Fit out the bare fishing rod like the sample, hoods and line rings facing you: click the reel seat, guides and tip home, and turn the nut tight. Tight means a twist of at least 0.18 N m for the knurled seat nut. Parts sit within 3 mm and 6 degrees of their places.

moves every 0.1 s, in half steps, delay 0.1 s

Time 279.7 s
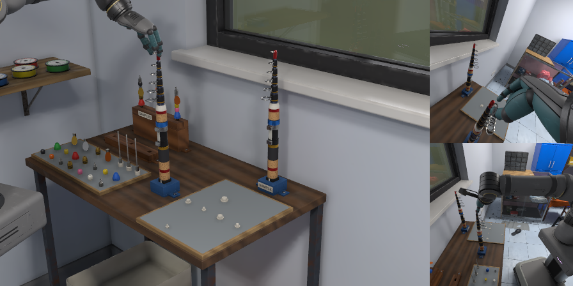C522 R468586617526593527571500430007t513525604i513554605m506536562e388549558

hold
R503498499
hold
hold
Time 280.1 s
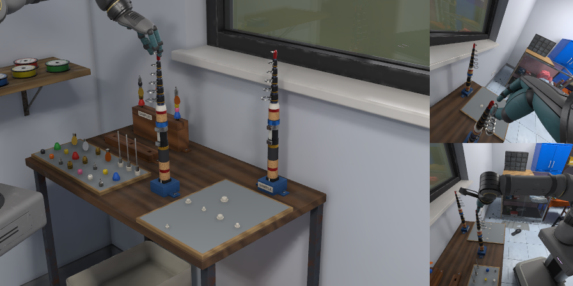C522 R468586617526593527571500430007t513525604i513554605m506536562e388549558

R503500499
hold
hold
hold
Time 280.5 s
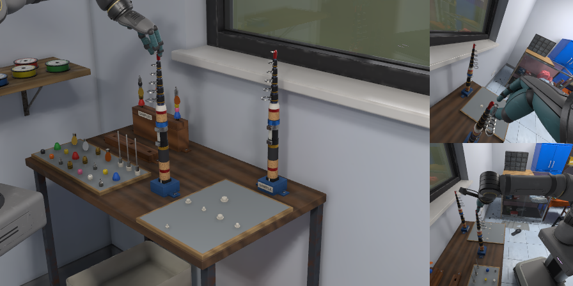C522 R469586616526593527571500430007t513525604i513554605m506536562e389549558

hold
R499486502495500497500
R497476507490498493500t500498500i500501500
R490474515483494485500
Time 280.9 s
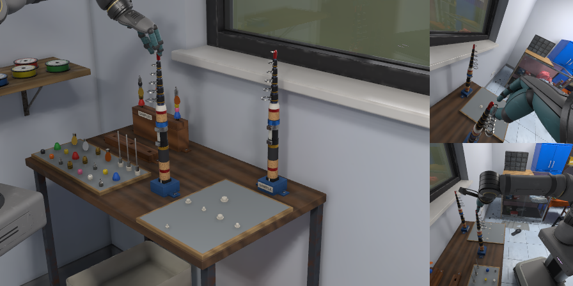C522 R469585617527593526571498430007t513525604i513554605m506536562e389549558

R487482523476492480500t500499500
R487494523475492479500
R492502521477494482500
R498510514486496489500
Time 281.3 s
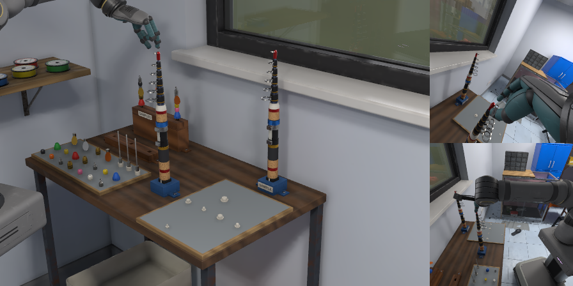C522 R467582619535592516573484434009t513523604i513555605m506536562e387553562

R500514509
hold
hold
hold
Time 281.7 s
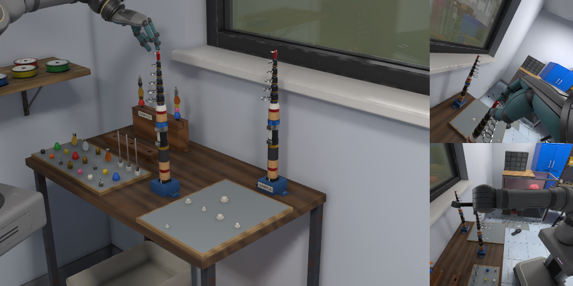C522 R467584621539591511573476437009t513523604i513555605m506536562e387556564

hold
R503506499
R503512499
R502516501
R502518501
R504522502500500500500
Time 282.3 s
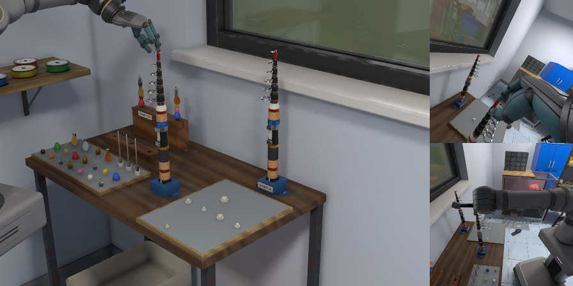C522 R467585621540591511573476436010t513523604i513555605m506536562e386556564

R504526502
hold
hold
Ri499496500
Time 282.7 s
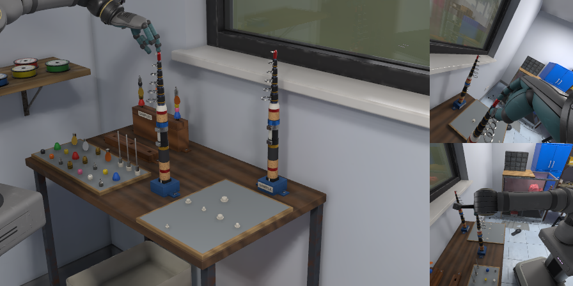C522 R467585621541590511573474437011t513523604i513558605m506536562e386556564

hold
Ri499494500
hold
Ri499493499
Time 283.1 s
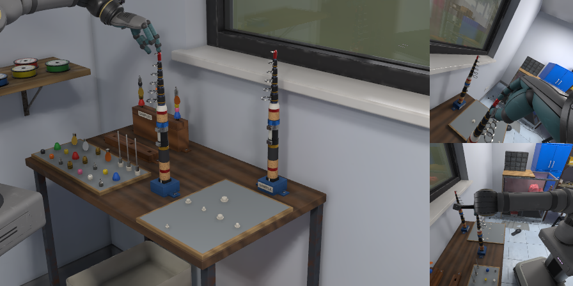C522 R467585621542590511573474437011t513524604i513559606m506536562e386556564

R505528503i499492499
R507530503i499492499
Ri500492499
hold
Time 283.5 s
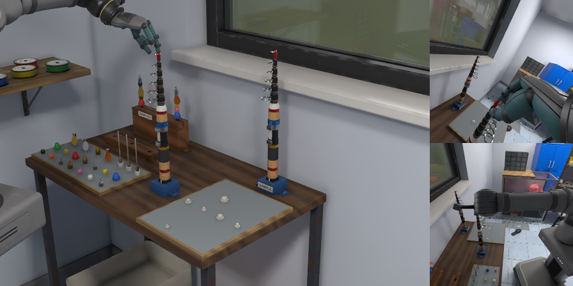C522 R467585621542590511573473437010t513524604i512556606m506536562e385556564

R505530504
Ri500494499
hold
hold
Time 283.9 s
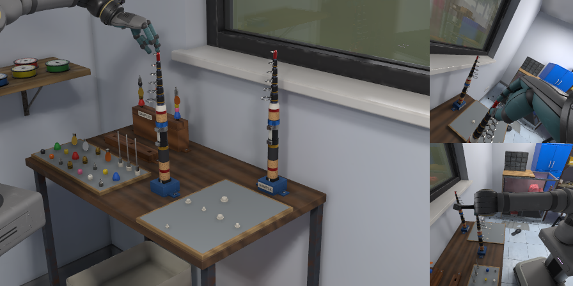C522 R467585621542590511573473437009t513524604i513554605m506536562e386556564

R503510504
R501494503t500497500i499499499
R498480495t500492500i498506499
R496468480503500504500t500486500i498515500
R489464450509500504500t500483500i499521501
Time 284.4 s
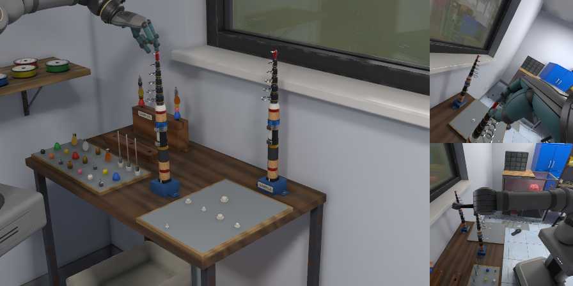C522 R467584621540591510573475437012t513521604i513554605m506536562e386555564

R485472426515498505500t500486500i500516500
R483488407523498507500t500492500i501509500
R485502402530498508500
R489512412531498509500
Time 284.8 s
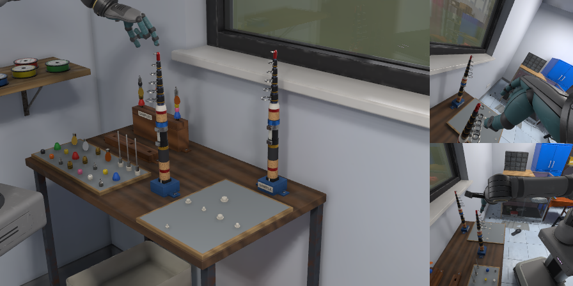C522 R464579611538591518574482436038t512504604i512574605m506536562e380544552

R494516430527498509500
R498514450521500508500
R499512466515500505500
hold
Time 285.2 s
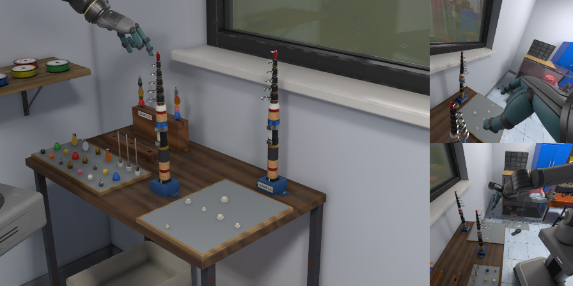C522 R462580599534588533576495435040t512503604i512575605m506536562e381534533

hold
R503500499
hold
R503500499
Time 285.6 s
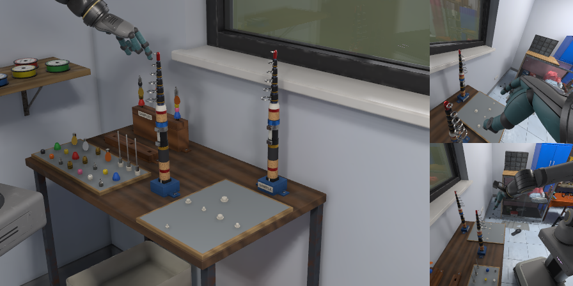C522 R461582596533587538576500435040t512503604i512575605m506536562e383532528

hold
hold
hold
hold
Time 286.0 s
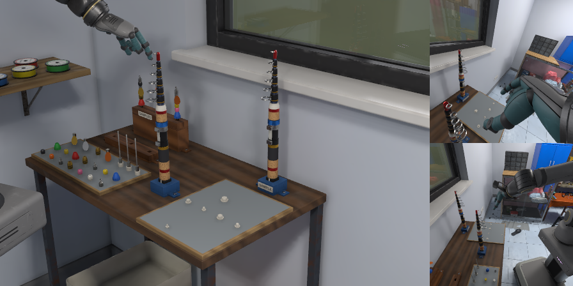C522 R462582596533587538576500434040t512503604i512575605m506536562e383532528

hold
hold
hold
hold
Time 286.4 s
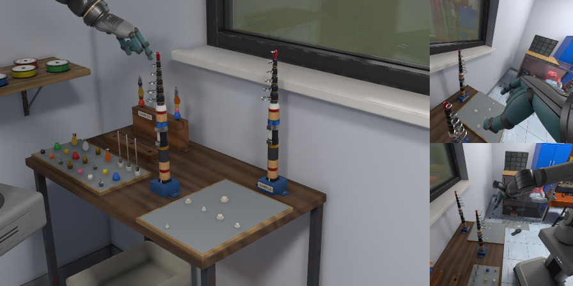C522 R462582596533587537576500434040t512503604i512575605m506536562e383532528

done
